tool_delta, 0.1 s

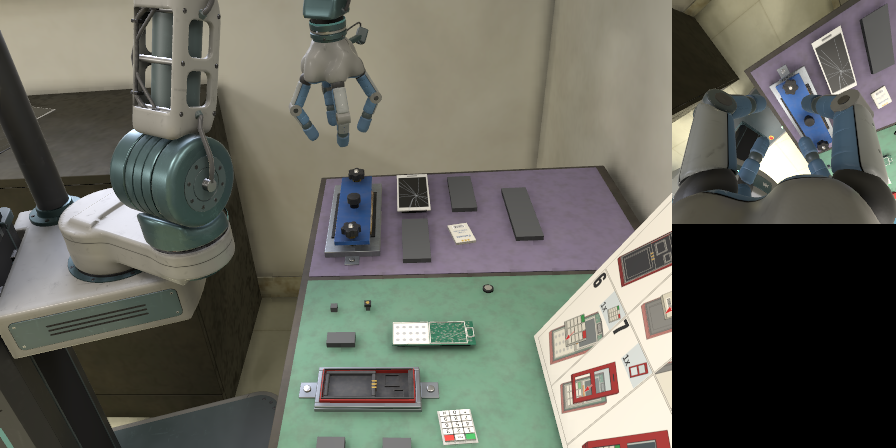R -37 428 951, 0 100 0, 18 0 -98, 69, tips 0 -44 157, 44 0 158, 0 44 157, -44 0 157. Base. Camera 579, -5 55 83, 100 9 0

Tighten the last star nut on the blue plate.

done
